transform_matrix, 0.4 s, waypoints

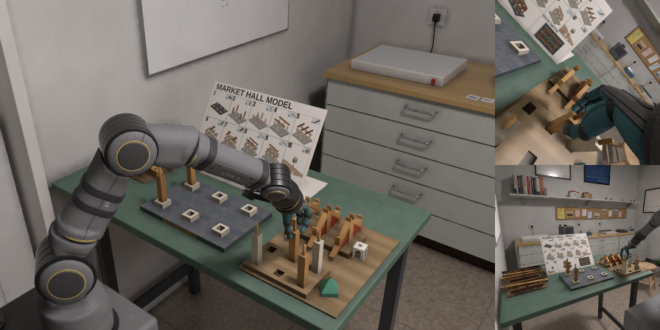R 527 -195 105, -1 0 -100, 100 0 -1, 27, tips 12 19 105, 17 59 105, 3 59 106. Base. Camera -295 -701 803, 69 54 -48, 62 -79 0
matrix: 0.001 1.000 -0.005 0.527 1.000 -0.001 0.004 -0.195 0.004 -0.005 -1.000 0.105; gripper: 0.027; thumb: 0.012 0.019 0.105; index: 0.017 0.059 0.105; middle: 0.003 0.059 0.106
base: 0.000 0.000 0.000

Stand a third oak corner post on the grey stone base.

matrix: -0.007 1.000 -0.004 0.527 1.000 0.007 0.003 -0.195 0.003 -0.004 -1.000 0.094; gripper: 0.028; thumb: 0.013 0.019 0.105; middle: 0.003 0.060 0.106
base: 0.000 0.000 0.001
